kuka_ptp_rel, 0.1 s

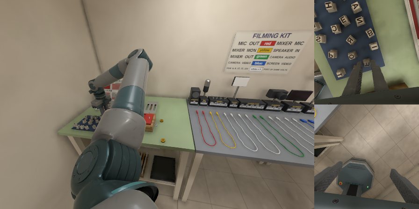R joints 117 29 -91 107 -63 95 -101, 514 -95 257, 0 0 -100, 0 -100 0, 128. L joints 125 47 90 96 67 63 -6, 87 807 42, 0 0 -100, 75 66 0, 23. Torso joints 617. Base. Head 60 31. Camera 99 80 527, 43 74 -51, 86 -50 0

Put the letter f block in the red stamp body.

L: PTP_REL {A1 -0.15, A2 0.15, A3 0.36, A4 -0.04, A5 0.13, A6 -0.26, A7 -0.02}
